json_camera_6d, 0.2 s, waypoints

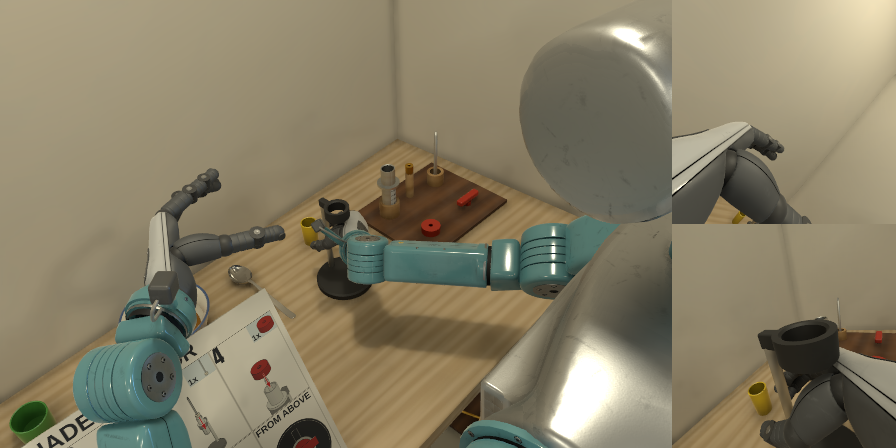R -24 24 1166, -63 21 75, 53 -59 61, 35, tips 15 22 124, 24 72 125, 7 72 125. L -105 -19 656, 73 -46 50, 68 52 -52, 96, tips 15 12 123, 21 -106 124, 4 -106 125. Base. Camera 857, -10 -76 -65
{"right": {"position": [-0.024, 0.024, 1.166], "rotation": [-0.573, -0.778, -0.257, 0.529, -0.591, 0.610], "gripper": 0.035, "thumb": [0.015, 0.022, 0.124], "index": [0.024, 0.072, 0.125], "middle": [0.007, 0.072, 0.125]}, "left": {"position": [-0.105, -0.019, 0.656], "rotation": [0.017, -0.724, -0.690, 0.679, 0.515, -0.523], "gripper": 0.096, "thumb": [0.015, 0.012, 0.123], "index": [0.021, -0.106, 0.124], "middle": [0.004, -0.106, 0.125]}, "base": [0.000, 0.000, 0.000]}

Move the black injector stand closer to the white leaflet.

{"right": {"position": [-0.027, 0.025, 1.169], "rotation": [-0.573, -0.778, -0.256, 0.528, -0.590, 0.611], "gripper": 0.035, "thumb": [0.015, 0.021, 0.124], "index": [0.023, 0.073, 0.125], "middle": [0.006, 0.072, 0.125]}, "left": {"position": [-0.105, -0.019, 0.656], "rotation": [0.017, -0.724, -0.690, 0.678, 0.515, -0.524], "gripper": 0.096, "thumb": [0.015, 0.012, 0.123], "index": [0.021, -0.106, 0.124], "middle": [0.004, -0.106, 0.125]}, "base": [0.000, 0.000, 0.000]}
